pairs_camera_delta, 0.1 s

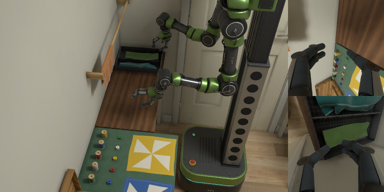R 96 -345 2455, -43 63 65, -89 -40 -20, 31, tips 0 -25 145, 12 23 147, -12 24 147. L -35 26 1946, -82 34 46, 56 66 50, 55, tips 0 37 145, 12 -36 147, -12 -35 147. Base. Camera 1506, 0 -74 -68

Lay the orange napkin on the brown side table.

R: position x=-7 y=+4 z=-25 rotation rx=+0.8 ry=-4.0 rz=+4.4 grip=+24 thumb thumb_x=+0 thumb_y=-11 thumb_z=+0 index index_x=+0 index_y=+12 index_z=+0 middle middle_x=+0 middle_y=+11 middle_z=+0 | L: position x=-4 y=-2 z=-4 rotation rx=+0.4 ry=-2.4 rz=+2.6 grip=+1 thumb thumb_x=+0 thumb_y=+1 thumb_z=+0 index index_x=+0 index_y=+0 index_z=+0 middle middle_x=+0 middle_y=-1 middle_z=+0 | base forward=+0 left=+0 turn_left=+0.0
